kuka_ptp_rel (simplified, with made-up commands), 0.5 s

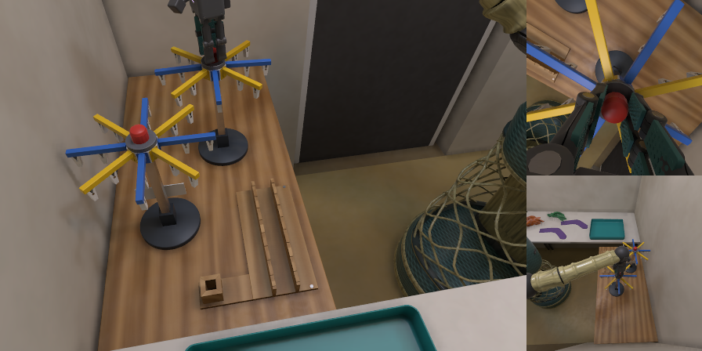R joints 128 40 45 67 123 87 12, 881 -445 1048, -1 1 -100, 5 -100 -1, 29. Torso joints 503. Base. Camera 1056 314 1497, -24 -60 -76, -93 37 0

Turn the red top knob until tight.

PTP_REL {A1 2.82, A2 -2.55, A3 -7.15, A4 -0.08, A5 5.38, A6 -2.82, A7 50.63}
GRIP(23.5)
